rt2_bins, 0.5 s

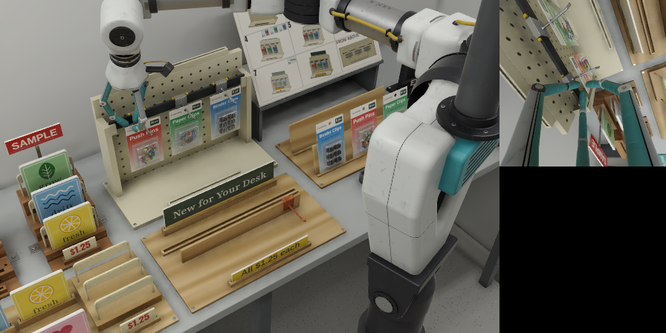R 689 -1 217, 22 -12 -97, -25 95 -17, 14, tips 0 -13 199, 12 7 199, -11 7 199. Base. Camera -210 652 1048, 48 -57 -66, -76 -65 0

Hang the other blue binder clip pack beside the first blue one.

0 82 88 145 128 128 128 227 128 125 128 130 129 128 125 129 128 128 128 128
